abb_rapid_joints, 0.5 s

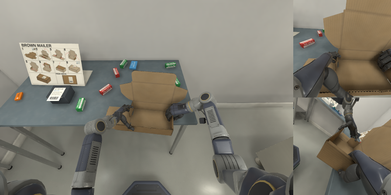R joints 30 32 -31 60 64 -89 -91, 497 -151 21, 1 20 -98, 7 98 20, 3, tips 16 40 122, 21 59 124, 4 58 125, -12 59 121, -27 61 109. L joints 6 -2 -5 99 33 -54 13, 482 82 65, 10 -66 -74, -99 -15 1, 96, tips 15 24 116, 24 -117 117, 2 -122 117, -12 -112 119, -28 -110 99. Torso joints 634. Base. Head 0 50. Camera 110 -1 691, 64 0 -77, 0 -100 0
T_ROB_R: MoveAbsJ [30.0,31.8,-30.6,60.5,64.3,-88.9,-90.5], vmax, fine, tool0;
T_ROB_R: g_MoveTo 3.1;
T_ROB_R: Set_thumb [15.9,40.4,122.2];
T_ROB_R: Set_index [21.2,58.9,124.1];
T_ROB_R: Set_middle [3.8,58.2,125.1];
T_ROB_R: Set_ring [-12.0,59.3,120.8];
T_ROB_R: Set_little [-27.3,60.5,109.0];
T_ROB_L: MoveAbsJ [5.8,-1.9,-5.1,98.6,33.5,-53.7,13.2], vmax, fine, tool0;
T_ROB_L: g_MoveTo 96.0;
T_ROB_L: Set_thumb [15.5,24.3,115.6];
T_ROB_L: Set_index [24.4,-116.6,117.4];
T_ROB_L: Set_middle [1.8,-122.1,117.1];
T_ROB_L: Set_ring [-12.1,-111.6,118.8];
T_ROB_L: Set_little [-28.4,-109.5,98.7];
Set_torso [633.6];
Set_base [0.0,0.0,0.0];
Set_head [0.1,50.0];

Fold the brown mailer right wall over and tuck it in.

T_ROB_R: MoveAbsJ [30.1,31.7,-30.2,60.5,64.9,-88.6,-90.8], vmax, fine, tool0;
T_ROB_R: g_MoveTo 0.0;
T_ROB_R: Set_thumb [16.9,62.5,112.2];
T_ROB_R: Set_index [20.3,45.0,118.2];
T_ROB_R: Set_middle [4.6,46.7,119.2];
T_ROB_R: Set_ring [-11.8,57.4,120.1];
T_ROB_R: Set_little [-27.2,58.4,108.9];
T_ROB_L: MoveAbsJ [5.8,-1.8,-5.0,98.5,33.6,-54.1,13.2], vmax, fine, tool0;
T_ROB_L: g_MoveTo 95.5;
T_ROB_L: Set_thumb [14.8,28.6,114.2];
T_ROB_L: Set_index [20.4,-121.4,114.3];
T_ROB_L: Set_middle [5.0,-120.9,116.0];
T_ROB_L: Set_ring [-12.1,-122.6,111.7];
T_ROB_L: Set_little [-28.4,-118.5,90.7];
